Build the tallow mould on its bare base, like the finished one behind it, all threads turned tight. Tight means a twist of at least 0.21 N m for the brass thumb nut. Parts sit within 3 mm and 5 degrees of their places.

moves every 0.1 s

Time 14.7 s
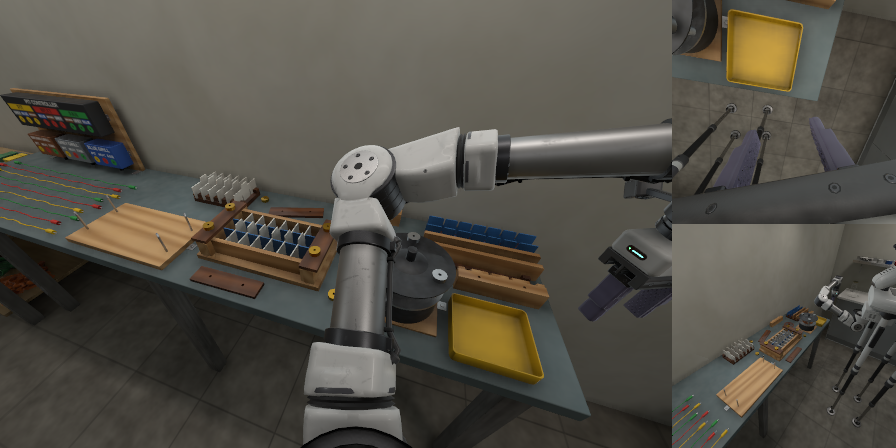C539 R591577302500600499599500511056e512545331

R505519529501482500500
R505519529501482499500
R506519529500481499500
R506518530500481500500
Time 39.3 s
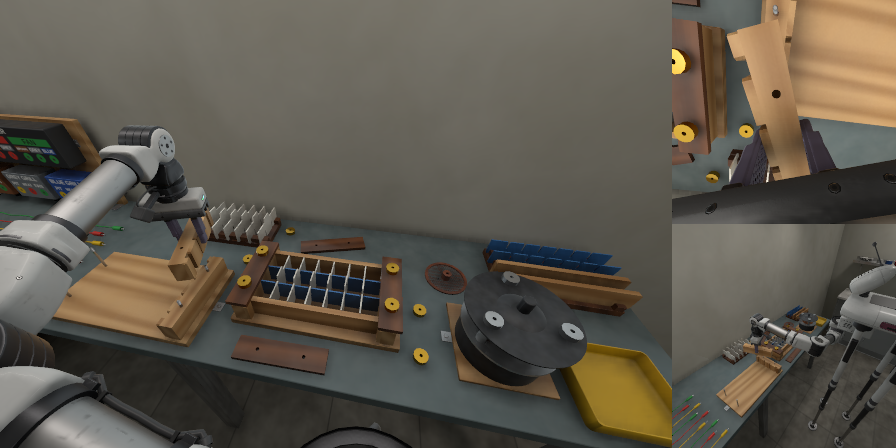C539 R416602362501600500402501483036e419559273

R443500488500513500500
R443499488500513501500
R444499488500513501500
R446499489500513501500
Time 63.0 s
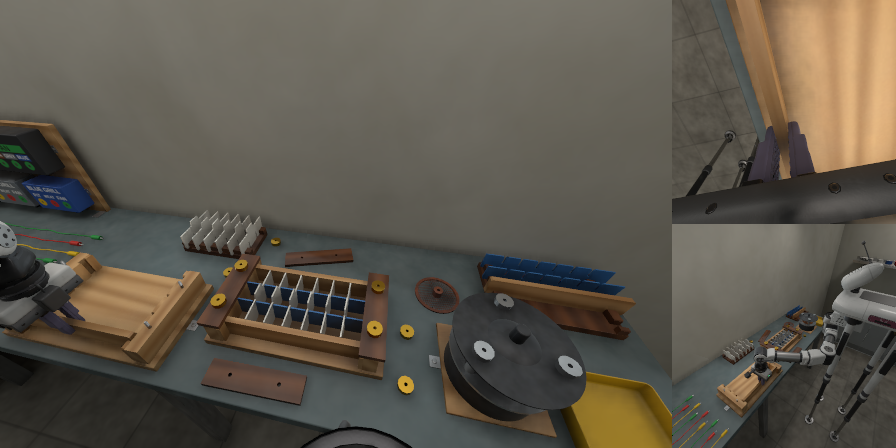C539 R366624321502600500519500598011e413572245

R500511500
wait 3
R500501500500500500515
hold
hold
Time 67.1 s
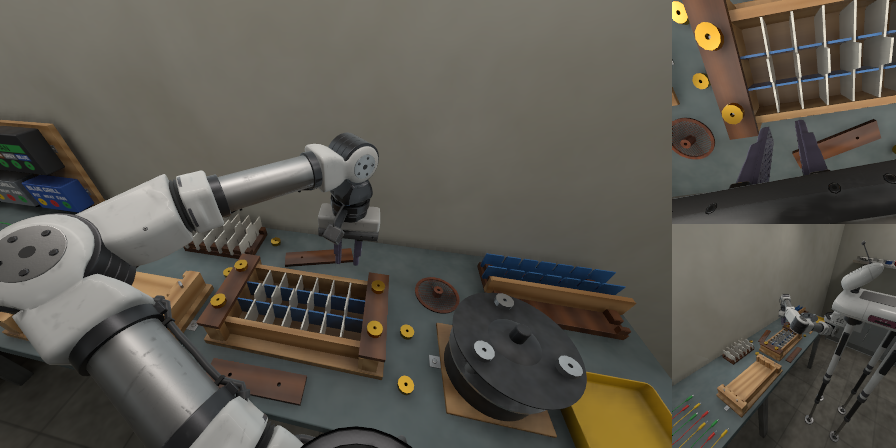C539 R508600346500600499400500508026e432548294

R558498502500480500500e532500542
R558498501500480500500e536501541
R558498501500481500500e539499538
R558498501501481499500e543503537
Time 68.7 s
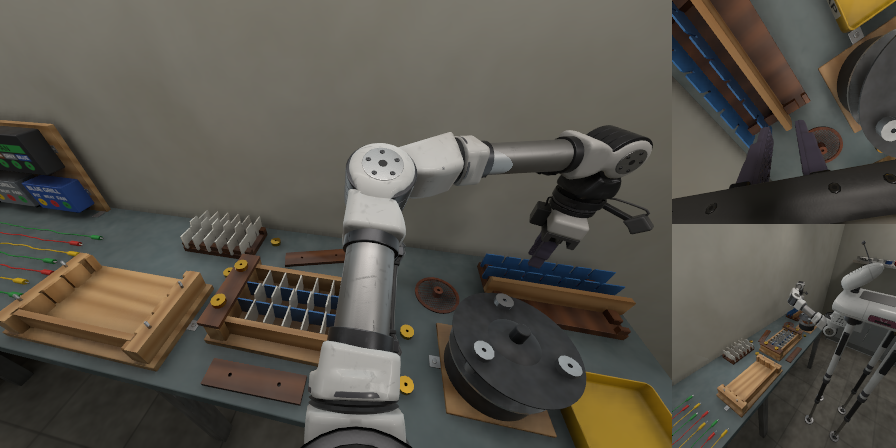C539 R605597343499600498449498414026e514544330

R557498495501481499500
R555498495501482499500
R551498496501483499500
R540499497500487500500
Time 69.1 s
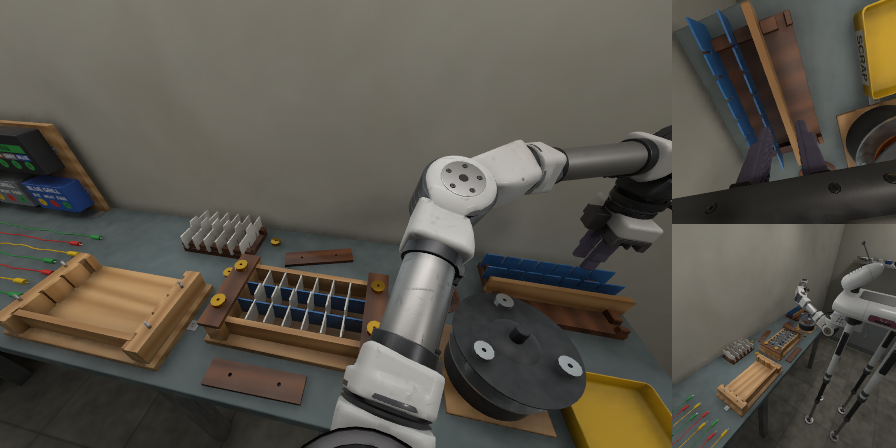C539 R628597341499600499473498404026e538546324

R527499498500491500500
R514499500501495499500
hold
hold
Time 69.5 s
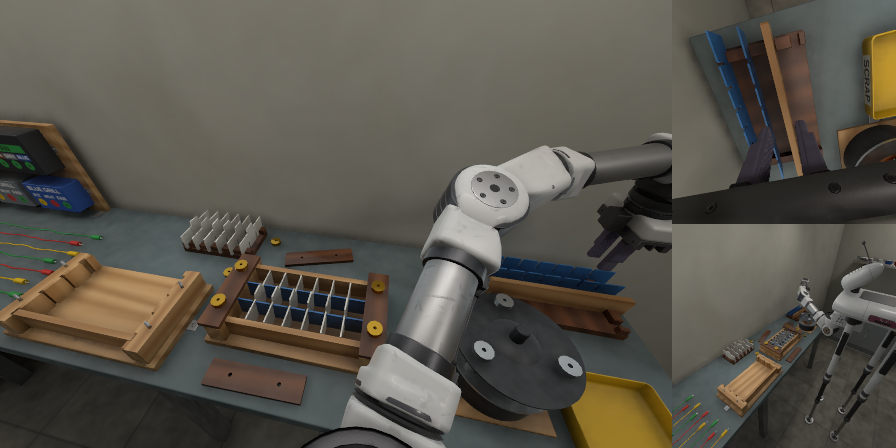C539 R633597341499600499479499402026e546548320

hold
R496511501
R493523502
R489536504
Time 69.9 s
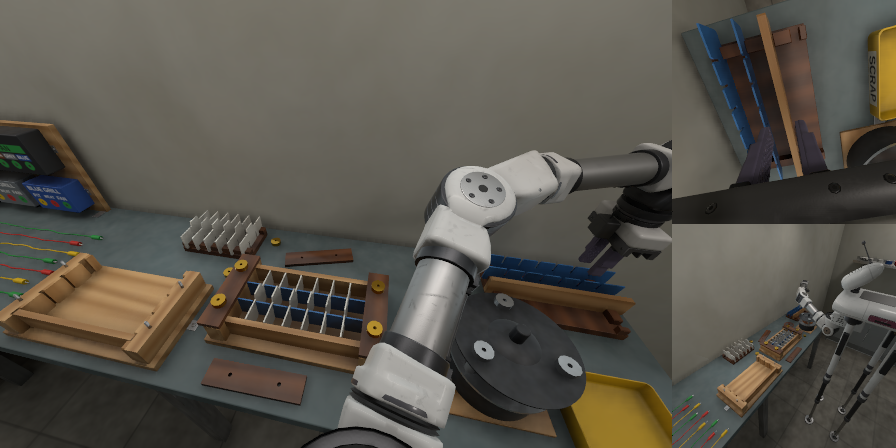C539 R631603341500600499479499402026e544549322

R488541503
R490539503
R495532501
R499526500
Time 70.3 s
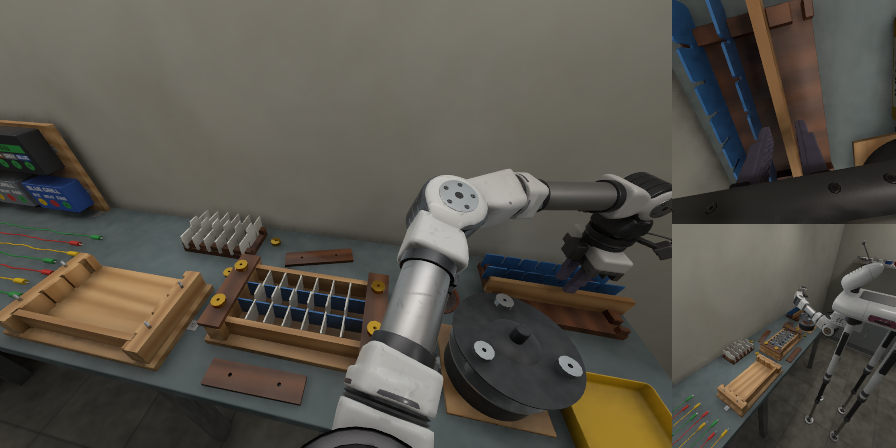C539 R628618342500600499479499402026e539555327

R500522500
R500519501
R500516500
R500510500
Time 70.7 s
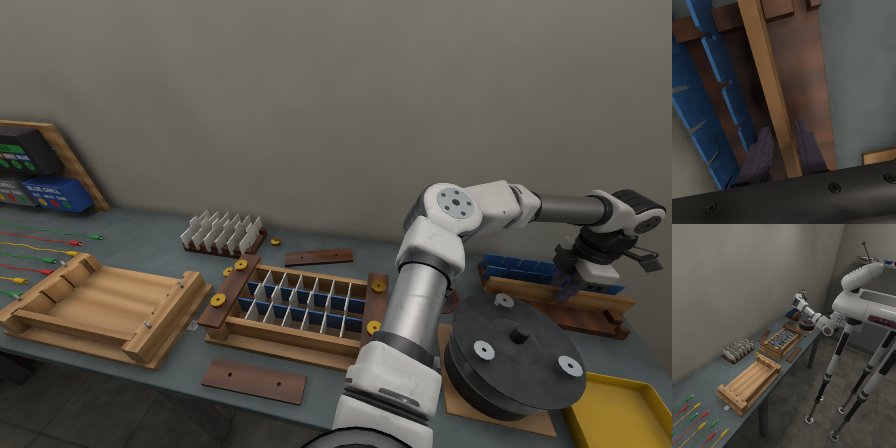C539 R628625342500600499479499402026e539558328

hold
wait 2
R500500500500500500474
hold
hold
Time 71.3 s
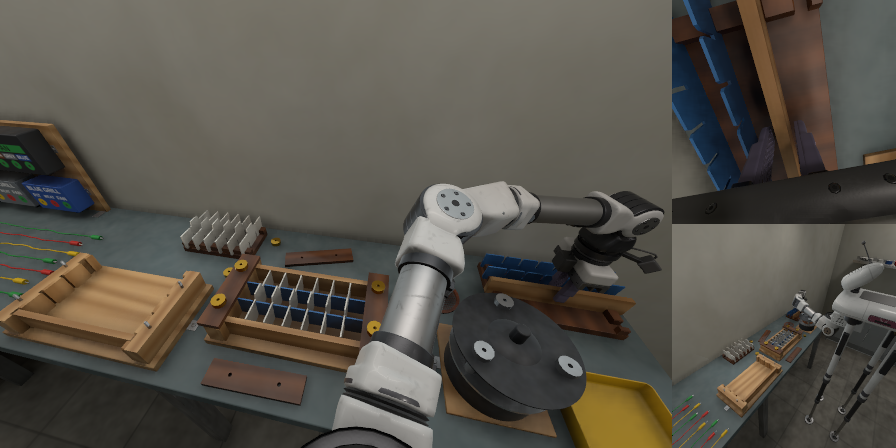C539 R628626342500600499479499402016e539559328

hold
hold
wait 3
R500489500
R500477500
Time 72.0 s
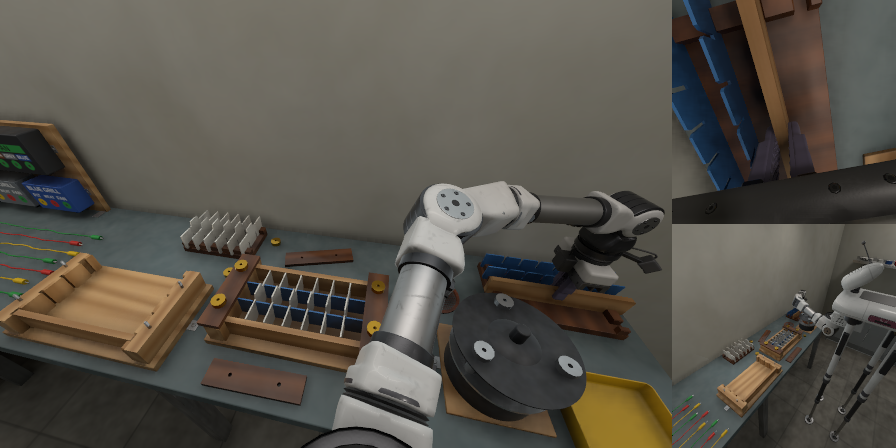C539 R628625342500600499479499402011e539558328

R500462500
R498453499
R491450500e492480496
R479454501
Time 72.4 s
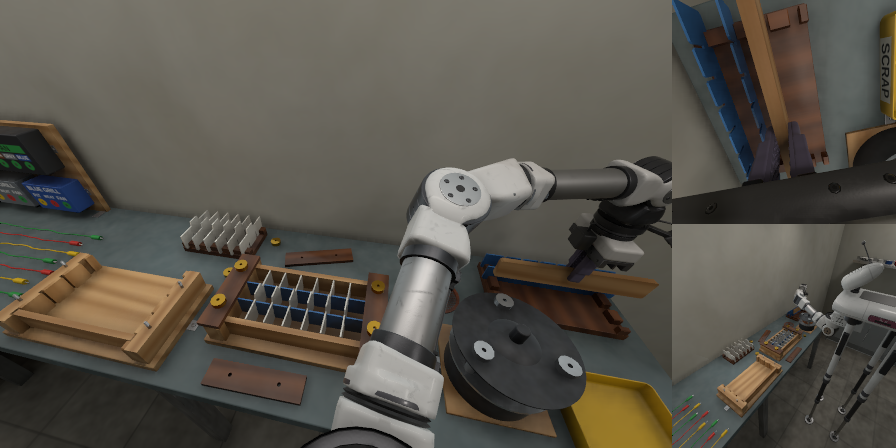C539 R627609342500600499479499402011e538550326

R462471503
R449487503499500501500
R442499503
R441501503
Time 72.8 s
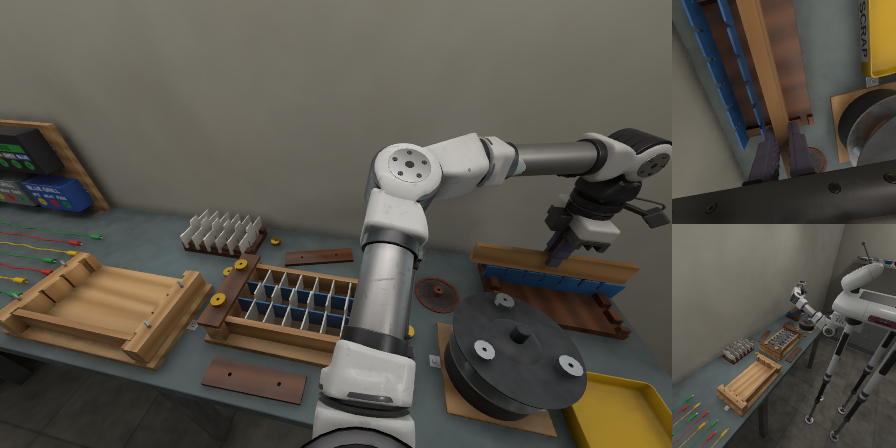C539 R607599343500600499479499402011e519543329

R441502502e441502507
R441501502e442511507
R441501503e442510502
R441501504e443502494
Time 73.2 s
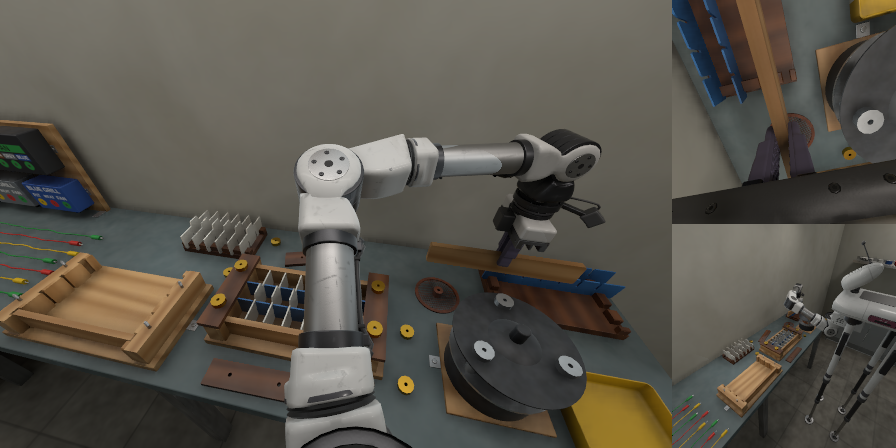C539 R586599344500600499479499402011e494545331

R441500503e444500489
R441500503
R441501503
R441501503499499500500
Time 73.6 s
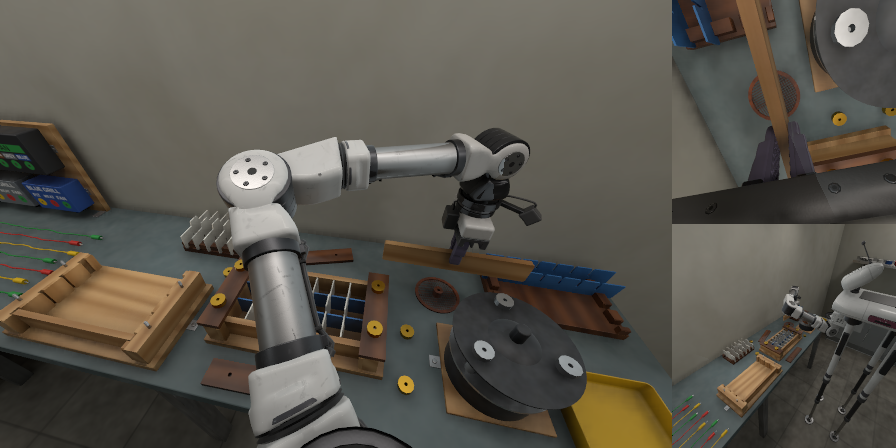C539 R562599346500600499479499402011e471545325

R441500504
R442500504e452508475
R442500503e455509473
R442500503e457511471
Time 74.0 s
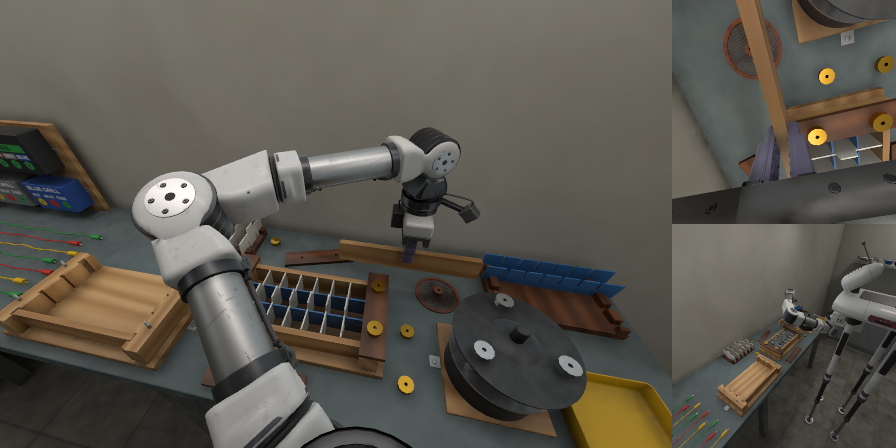C539 R534599347501600499480499402011e451548314

R442500503
R442500503
R442500504e467501462
R441499504
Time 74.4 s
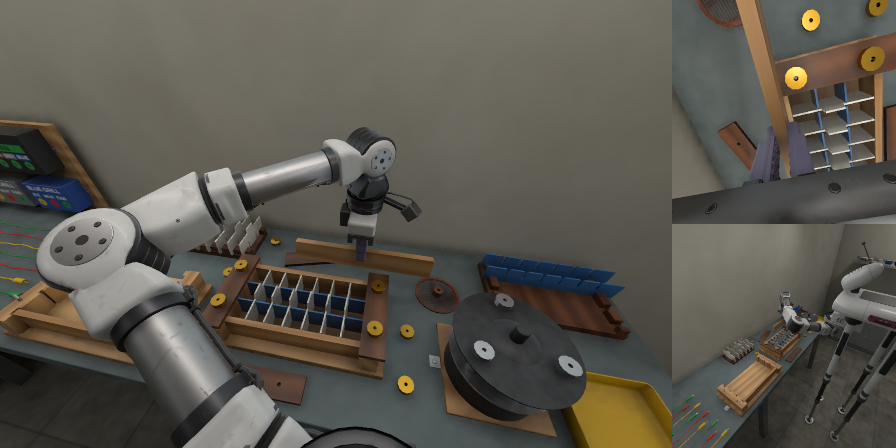C539 R510599349501600499480499402011e435551300

R441499503
R442499503
R442500504
R442500504
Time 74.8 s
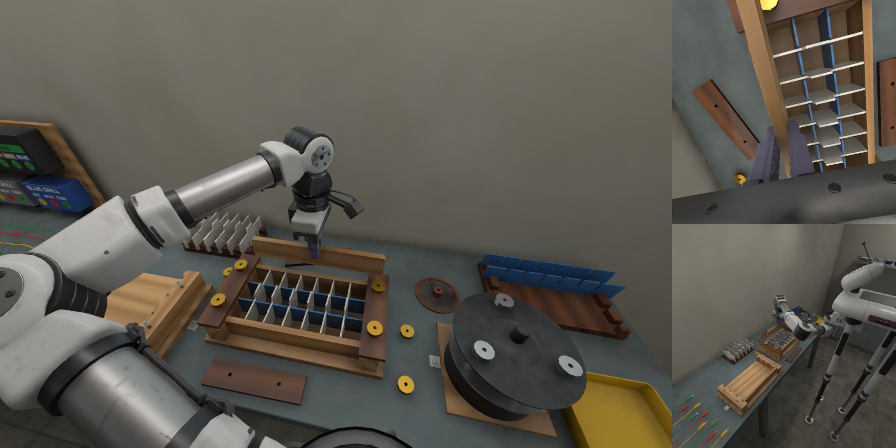C539 R485599350501600499480499402011e425554285

R441500503e485512473
R441499503
R442499503500499500500e491502475
R442499504e493498476
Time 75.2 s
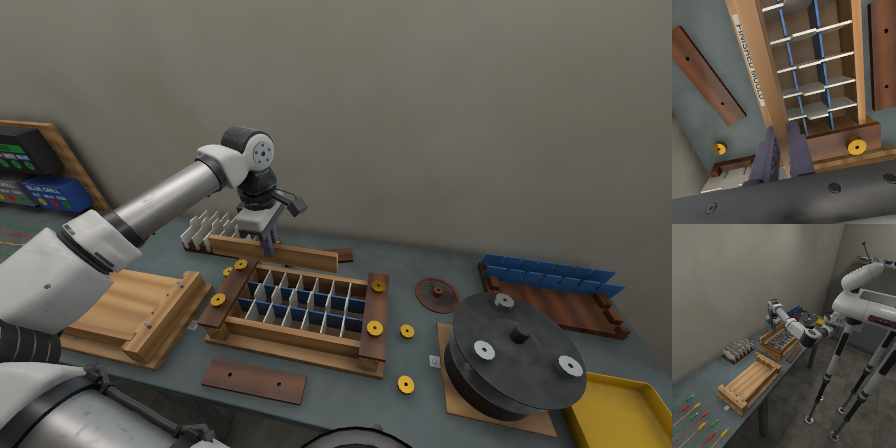C539 R461599351501600499480499402011e419558274

R442499504
R441500504
R441500503
R442499503e500491489
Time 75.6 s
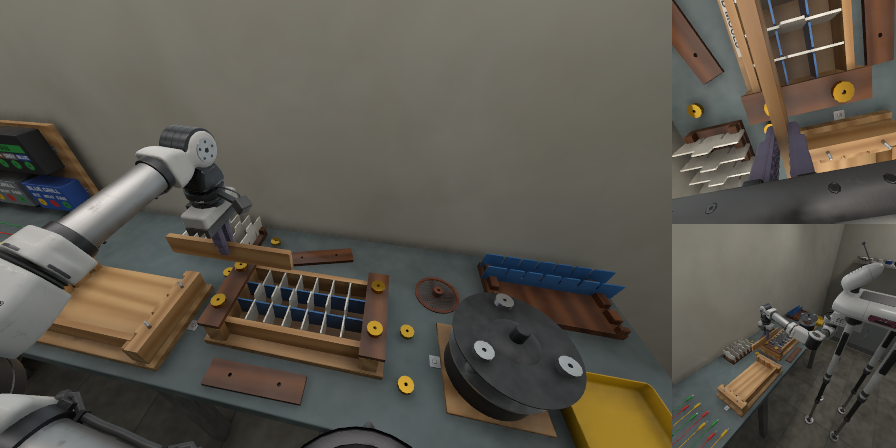C539 R436599353501600499480499402011e417559267

R442499503e501490492
R441498504e501495498
R441499504
R442499504
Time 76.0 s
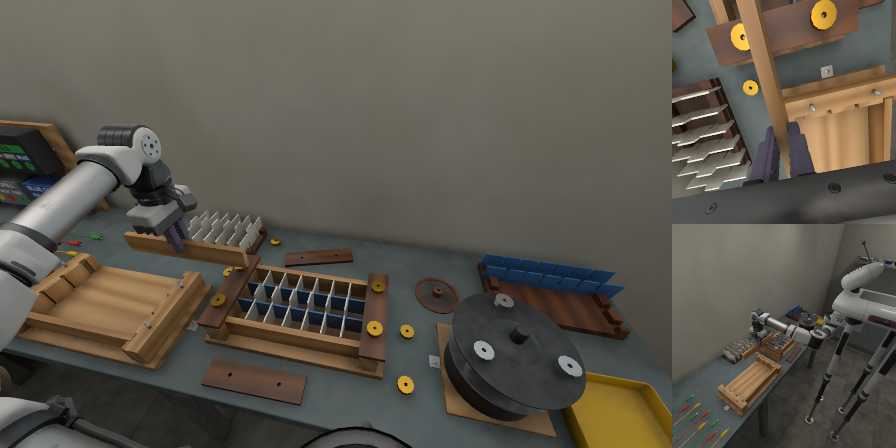C539 R412599354502600499480499402011e418557266

R442499504
R443498504501500501500
R445499504
R449498504
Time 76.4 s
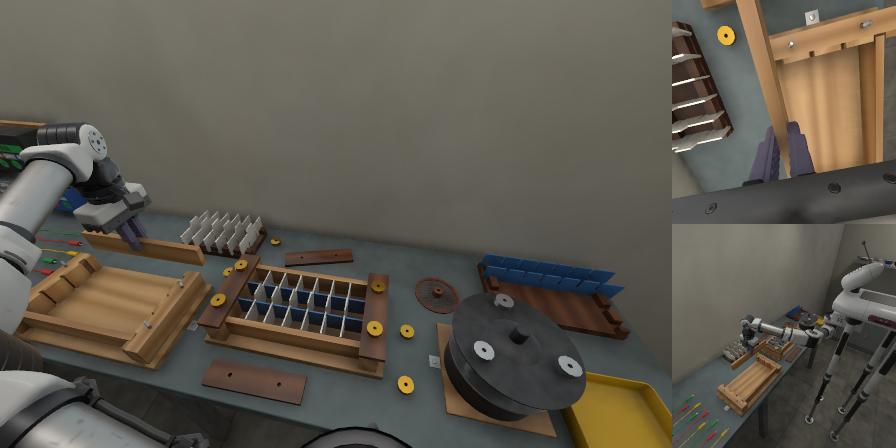C539 R388599355502600499480500402011e419558273

R460498503
R473499503
R486499502
hold
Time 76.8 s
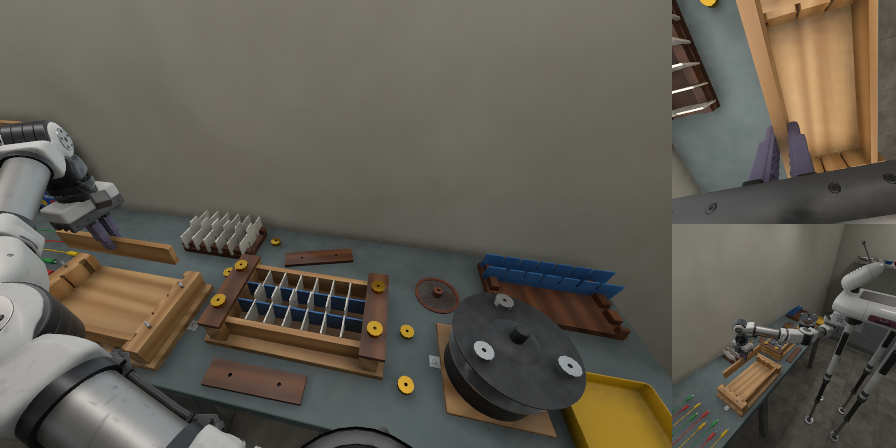C539 R376599356502600499480500402011e422558282

hold
hold
R497511501500499500500
R494522502
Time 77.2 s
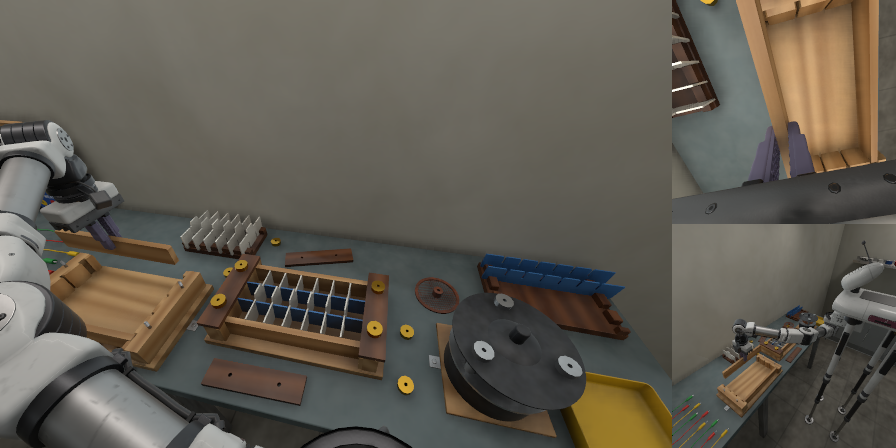C539 R375601356501600499481500402011e422559282

R493528502
R494526502
R496520501
R499515500
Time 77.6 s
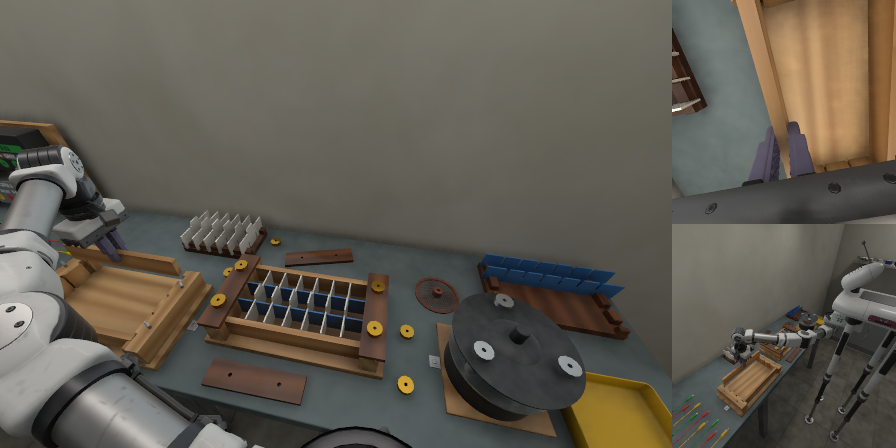C539 R373611357502600499481499402011e421564282

R500510500
R500508500
R500510500
R500514500
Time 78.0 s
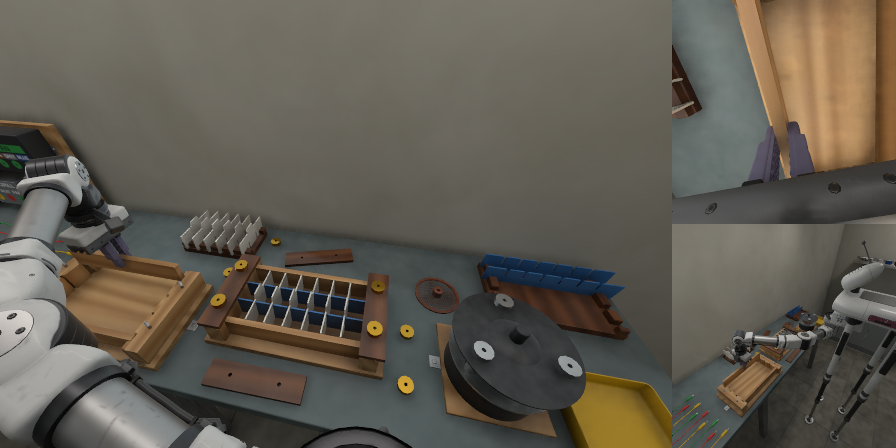C539 R373616357502600499481500402011e420566282

R500518500
R500519500
R500519500
R500518500
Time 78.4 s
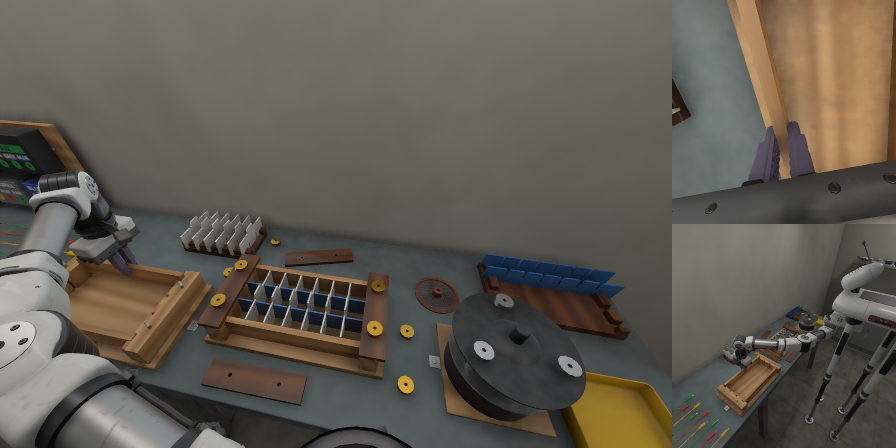C539 R373622357502600499481500402011e419570281

R500511500
R501504500
hold
hold
R500500500500500500515
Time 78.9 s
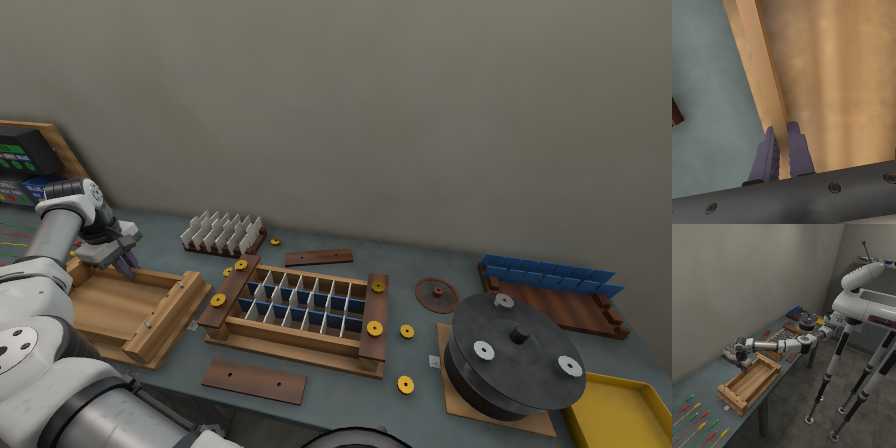C539 R373626357502600499481500402011e419572280

hold
hold
hold
hold
hold
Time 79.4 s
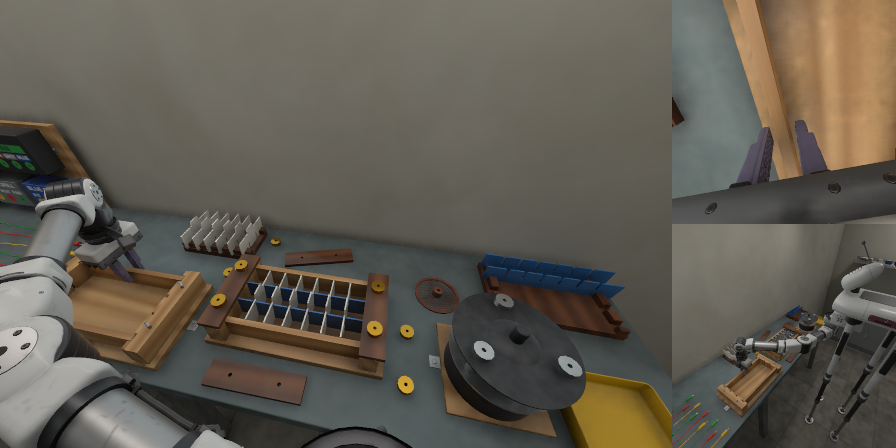C539 R373626357502600499481500402026e419572280

R500490500500500500492
R500478500
R502464500
R506458500
